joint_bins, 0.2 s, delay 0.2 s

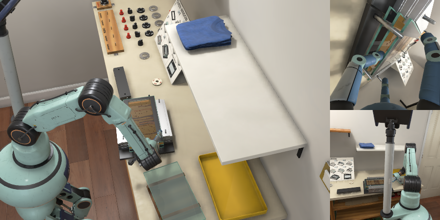R joints 25 44 105 58 67 -156, 437 -11 67, 6 80 -60, 4 60 80, 100, tips 0 -9 147, 71 41 147, -71 41 147. Torso joints 284. Base. Camera 297 -1136 1491, 14 67 -73, 97 -24 -3

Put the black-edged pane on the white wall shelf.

124 125 132 134 128 126 174 128 130 127 128 128 128 128 128 128 128 128 128 128
